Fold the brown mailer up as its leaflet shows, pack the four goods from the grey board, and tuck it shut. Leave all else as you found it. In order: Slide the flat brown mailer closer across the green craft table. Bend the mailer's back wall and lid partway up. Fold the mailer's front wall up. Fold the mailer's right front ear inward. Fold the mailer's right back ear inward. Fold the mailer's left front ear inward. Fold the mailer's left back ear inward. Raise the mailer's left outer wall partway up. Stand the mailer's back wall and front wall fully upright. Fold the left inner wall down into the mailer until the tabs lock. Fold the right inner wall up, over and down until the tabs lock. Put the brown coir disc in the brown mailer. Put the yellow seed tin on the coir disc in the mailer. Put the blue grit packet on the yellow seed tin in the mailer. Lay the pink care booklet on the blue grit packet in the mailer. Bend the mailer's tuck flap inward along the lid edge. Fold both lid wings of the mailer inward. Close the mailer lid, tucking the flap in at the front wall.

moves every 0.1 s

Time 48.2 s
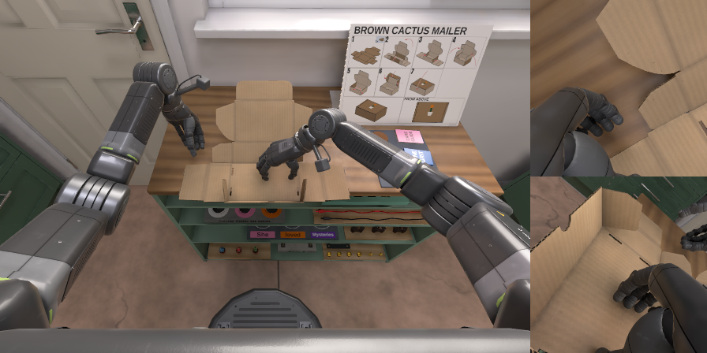C556 R511648349500600500400500501056t516511624i522583625m504583625r488585622l473584611e587596296 L451640367517580443500442419060t515491625i521416625m504416625r487415622l472413609e425597300 E500555

L515520504
L522507501
L525501500
L520496495502499500500
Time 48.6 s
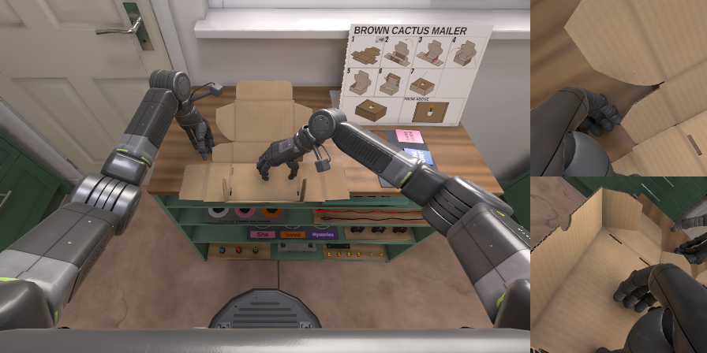C556 R511648349500600500400500501056t516512624i522583625m504583625r488585622l473584611e587596296 L458643367516581443500442418060t515491625i521416625m504416625r487415622l472413609e429598300 E500555

L512484485506498497500
L507477474510496494500
L509476468512496492500
L518480469513496492500
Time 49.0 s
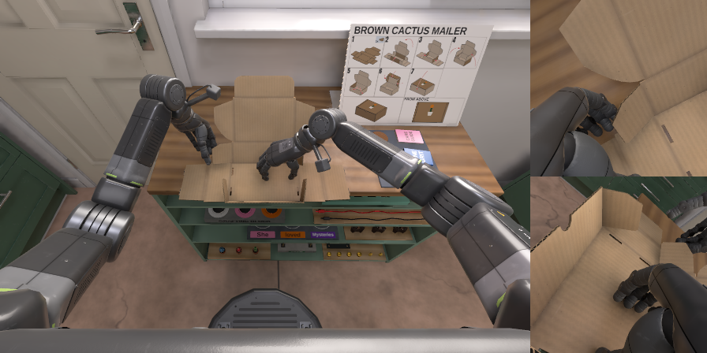C556 R511648349500600500400500501056t516512624i522583625m504583625r488585622l473584611e587596296 L462635358525586455500454411061t515491625i521415625m504416625r487415622l472413609e425607291 E500555

L529485476514496492500
L535491485514498496500
L536497496513502504500i501502501
R503512499 L534503503512504512500
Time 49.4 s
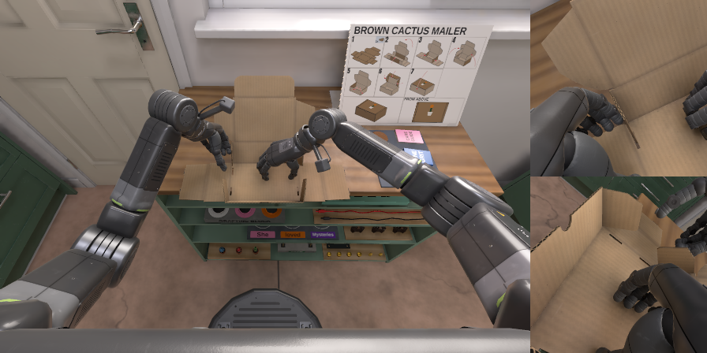C556 R511648349500600500400500501056t516512624i521583625m504583625r488585622l473584611e587596296 L475633354526593472501471404060t515491625i521415626m504416625r487415622l472413609e426615282 E500555

L532508509512505516500
L526510509510504513500
L514507506506503508500
hold
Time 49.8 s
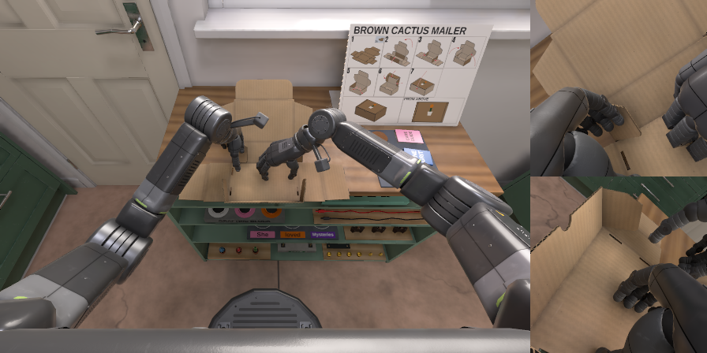C556 R511648349500600500400500501056t516512624i522583625m504583625r488585622l473584611e586596296 L482636357510598482500482402060t515491625i521417626m504416625r487415622l472413609e431614284 E500555

hold
L500500501i500499499
hold
L503503502501500502500e498498503
